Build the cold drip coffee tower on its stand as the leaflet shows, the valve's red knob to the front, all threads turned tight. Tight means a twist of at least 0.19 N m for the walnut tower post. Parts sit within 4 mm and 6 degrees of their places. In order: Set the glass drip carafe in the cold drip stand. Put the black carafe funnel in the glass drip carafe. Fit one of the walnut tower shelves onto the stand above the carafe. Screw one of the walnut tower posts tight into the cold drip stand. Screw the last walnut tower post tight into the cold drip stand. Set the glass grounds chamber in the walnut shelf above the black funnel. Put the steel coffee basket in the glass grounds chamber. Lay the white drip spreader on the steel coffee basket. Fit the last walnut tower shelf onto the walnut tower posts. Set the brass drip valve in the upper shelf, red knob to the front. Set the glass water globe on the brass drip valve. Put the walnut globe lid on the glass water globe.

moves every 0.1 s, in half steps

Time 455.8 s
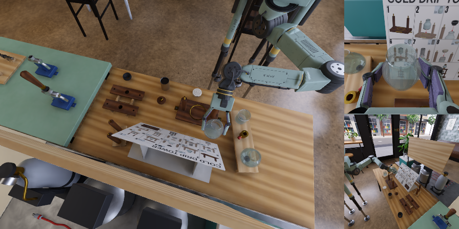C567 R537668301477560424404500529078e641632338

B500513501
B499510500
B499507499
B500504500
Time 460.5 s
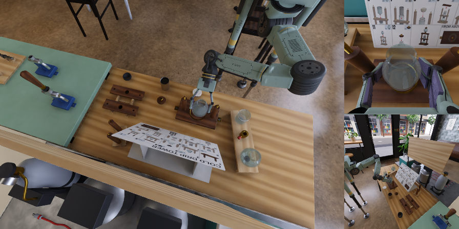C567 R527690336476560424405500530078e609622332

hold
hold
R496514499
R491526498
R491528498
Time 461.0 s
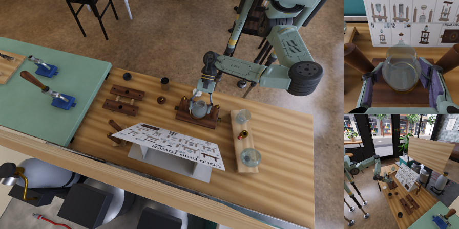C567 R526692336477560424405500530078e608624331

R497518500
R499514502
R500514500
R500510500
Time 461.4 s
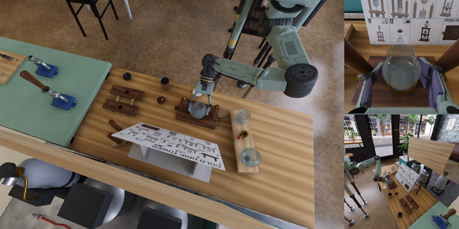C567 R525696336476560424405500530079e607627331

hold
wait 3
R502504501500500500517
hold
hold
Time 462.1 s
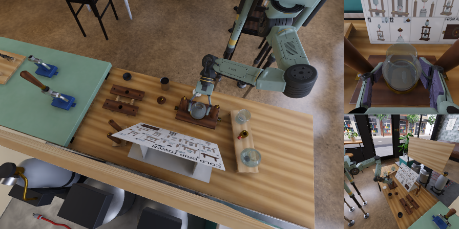C567 R525697336476560424405500530084e606627331

hold
hold
hold
R501490506
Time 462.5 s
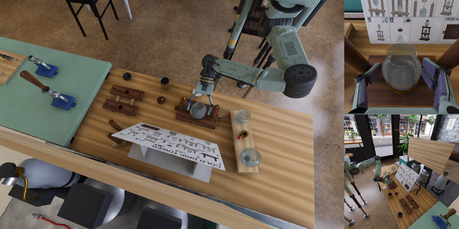C567 R525697336476560424405500530096e606627331

R505476517
R509464527e492470507
R511460532e490448510
R505456535501502498500e486442514
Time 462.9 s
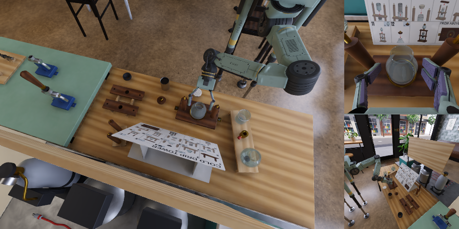C567 R527690341476560424405500530096e605621332

R499454540503506497500e491456511
R479456552504514495494e482468509
R453460562505520497500
R427468569505526497491
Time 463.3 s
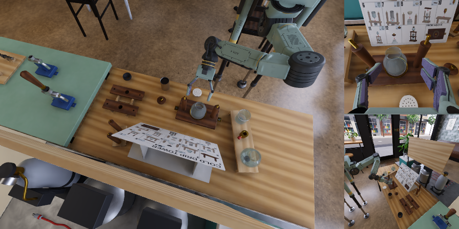C567 R524682349472562427407501537094e601614335

R413478566507530495500
R409486563507532495497
R406490560507534498500
R404494559506536499500e452500515
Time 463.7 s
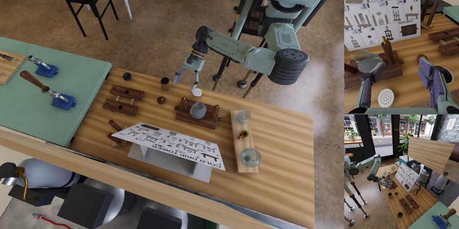C567 R504678364458567438418502558083e589614337

R401498556504536498500
R399500555504538498497
R401504554504538501500
R402504552503538503500
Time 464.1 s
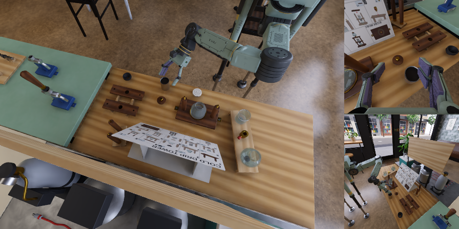C567 R484678376445569453436501577080e578616341

R399508552502540504500
R399510550500538503500e460518514
R397512548501538506500e457520519
R397516548501538506500
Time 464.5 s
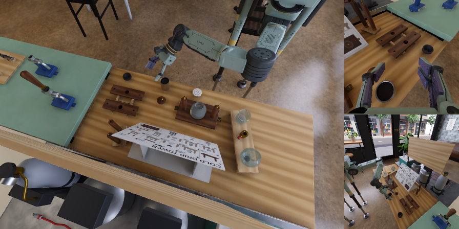C567 R463679387434568469458500591080e568620345

R400520545499536507500
R401524541499534507500
R399530540498534509500e451536530
R404536533498530509500
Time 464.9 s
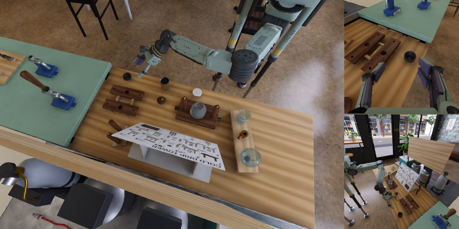C567 R442684396426565486481500598080e558627350

R412544527498528509500
R431546516498520506500
R457540506499512504500
R477526500
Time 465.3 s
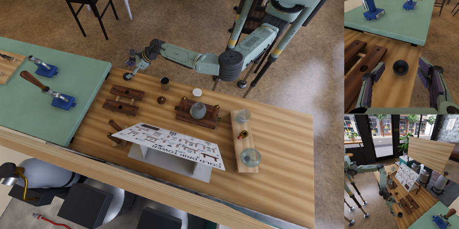C567 R428692400422562496496500600080e551634356

hold
R498506496
hold
hold
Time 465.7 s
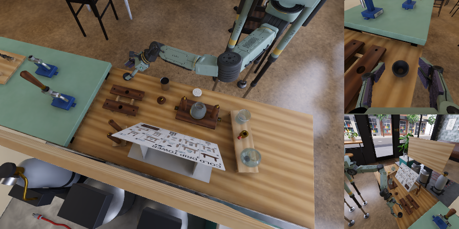C567 R427694400421562497496500600080e550636356

hold
hold
R493520497
R485540493e490520510
R481546495
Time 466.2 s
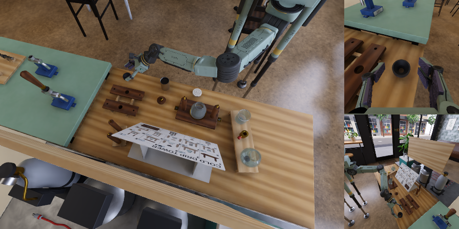C567 R425698399422562497496500600080e549638357

R480530499
R488518498
R496508499
R500500500
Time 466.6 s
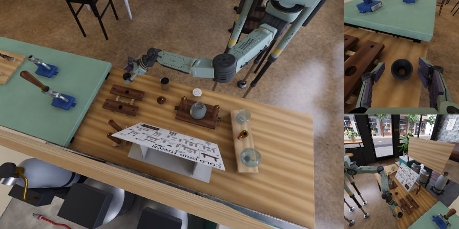C567 R423703399422562497496500600080e547641359

R500498500500500500462
hold
R500500500
hold
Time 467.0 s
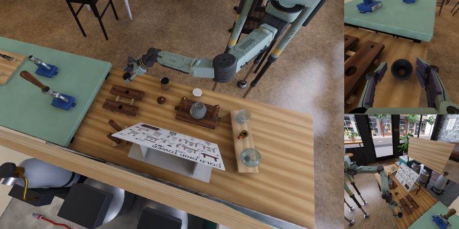C567 R423703399422562497496500600066e547641359

hold
hold
hold
hold
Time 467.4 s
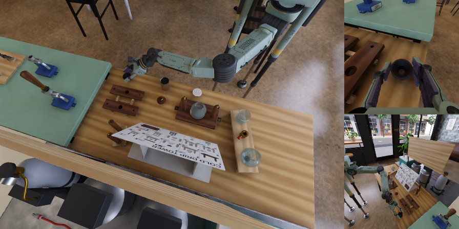C567 R423703399422562497496500600051e547641359

hold
hold
R500480500
R500460500
R503444500500498500500
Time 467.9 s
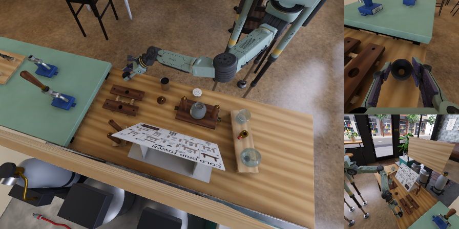C567 R423700399421562497496500600050e548639358

R508440496500494500500e505458497
R525434484500488500500
R547428471500484500500
R565432460500480500500
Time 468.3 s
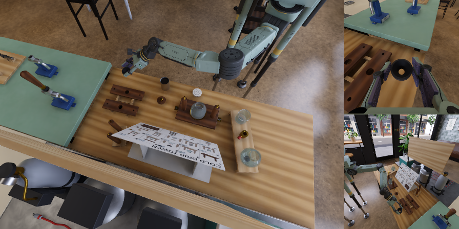C567 R428686396422562491489500599050e552630355

R576436453500476500500
R583444448500474500500e556450465
R584450447498472499500
R587454446500472497500
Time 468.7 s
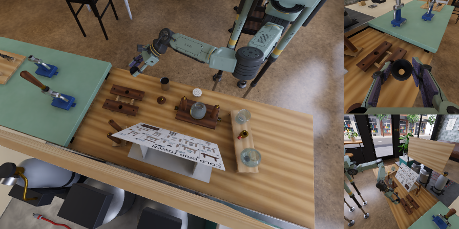C567 R442675387424561480474500597050e563621348

R588458445501472498500
R589460443500470500500e559460478
R589462443498470499500e558460482
R592466443498468499500e559482478
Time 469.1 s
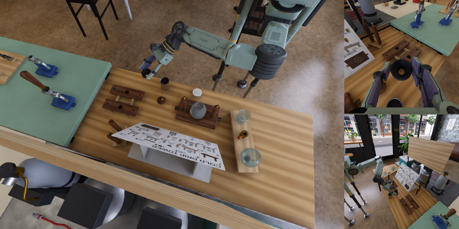C567 R463664375430561463453500588050e576613343

R592470443501468498500e557504474
R593474441501468498500
R596474441500468500500
R595478443498470499500
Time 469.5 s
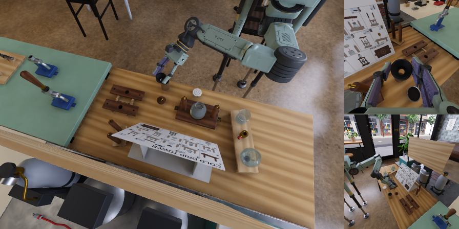C567 R479659365438562451438500578050e589612338

R596482441498470499500
R597488440501470498500
R597494440500470500500
R597502440500470500500
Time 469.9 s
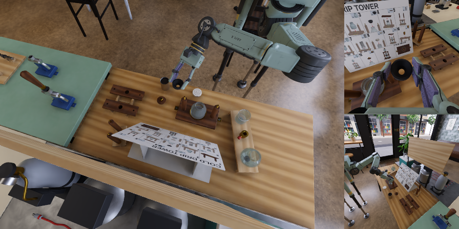C567 R499656353450562440423500564050e604609336

R596512441500472500500
R592528443501474498500e571504498
R585544448501474498500
R560560464498478499500
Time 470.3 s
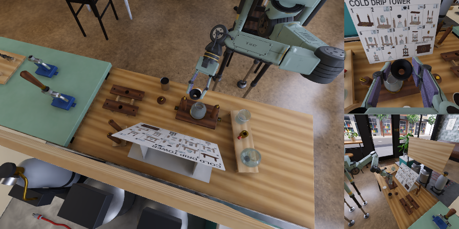C567 R520661340463562431412499547050e619610335

R539570477498482499500
R517558488500488500500
R505536497
R500520500
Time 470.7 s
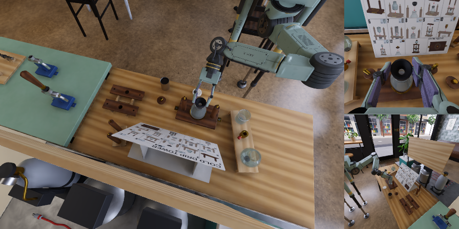C567 R526672337470561427408500538050e618615333

hold
R500504500
hold
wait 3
R502504501501500498500
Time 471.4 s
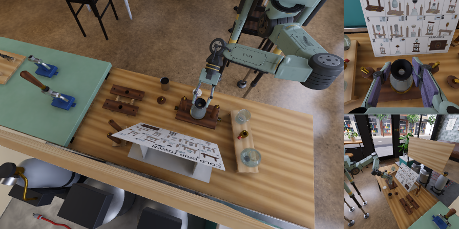C567 R526673337470562427408500538050e618616333

R500510503
R500512503
R502512501
R500512500
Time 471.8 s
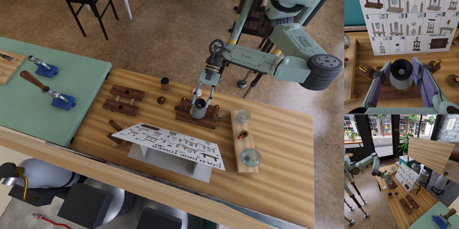C567 R526676337470562428408500538050e618617333

R500512500
R500514500
R502514501
hold
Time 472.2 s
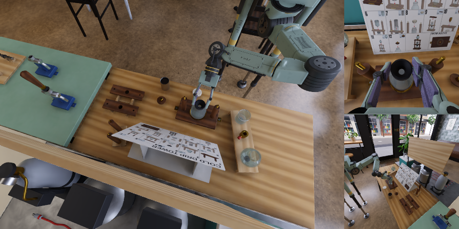C567 R526678337470562428408500538050e617618332

R500504500
R500502500
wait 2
R500502500501500498517
hold
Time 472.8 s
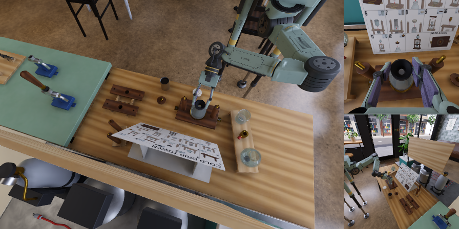C567 R526678337470562428408500538050e617619332

hold
hold
hold
hold
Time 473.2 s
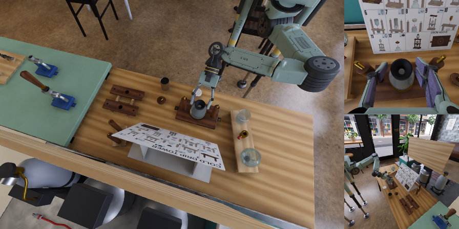C567 R526679337470563428408500538068e617619332

R503490505
R507474516
R510466526501504496500
R510470526503510487500
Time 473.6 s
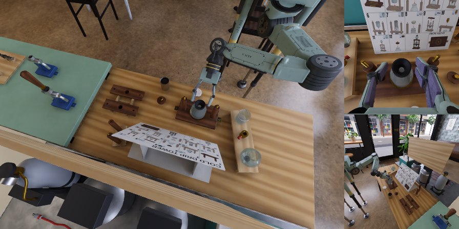C567 R527675340470563428408501539068e617616333

R508478525507518475503
R507488526512526463500
R506496528514534457505
R506500528517538457500
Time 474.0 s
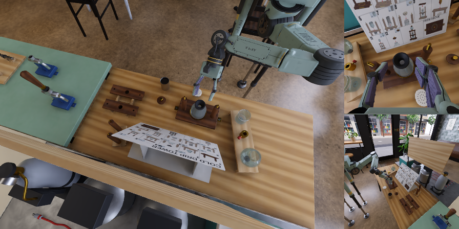C567 R529672345474572436416516552068e619611335

R507504526518540458506
R507504526518542461500
R506506525520544462500
R506506525520544465500
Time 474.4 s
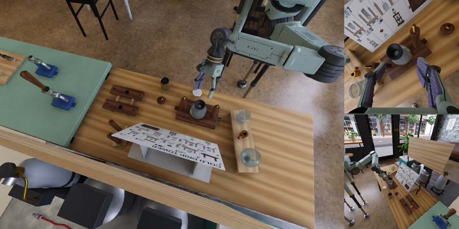C567 R530672351482587455446529579074e620609335

R506508525522546466500
R504510527524548470500
R504510527524550473500
R506508525524550476500
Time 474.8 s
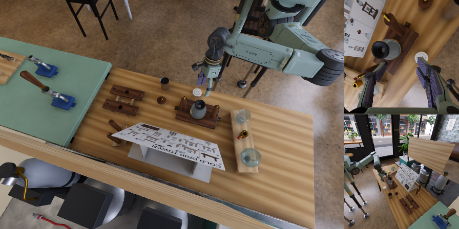C567 R531674356489596473478524595074e619613334

R506508525525548479500
R504510527526550480500
R504512524524544486500
R504510521519534489500
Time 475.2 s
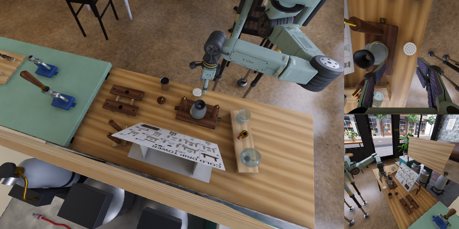C567 R532676362498600495519506598074e618619332

R503506512511520493500
hold
hold
hold
B500499500
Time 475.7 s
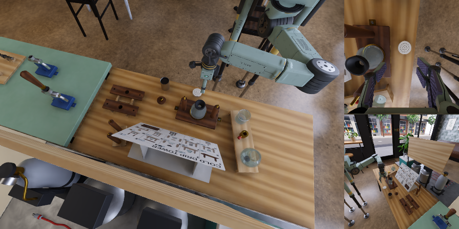C567 R533677363501600500528500596074e616621332

B501496500
B501492500
R500500500 B502488500
B502484500
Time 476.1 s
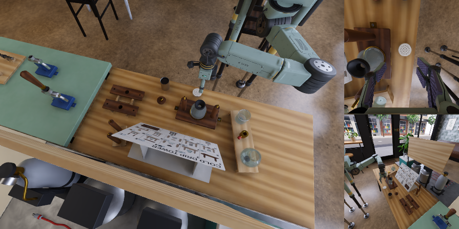C567 R530677364501600499528500596074e614621332

B503481500
B503477500
B504473500
B505469500
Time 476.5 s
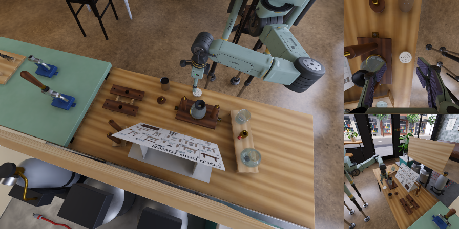C567 R522677365500600499528500596074e605621334

B505467500
B505464500
B506461500
B506459500
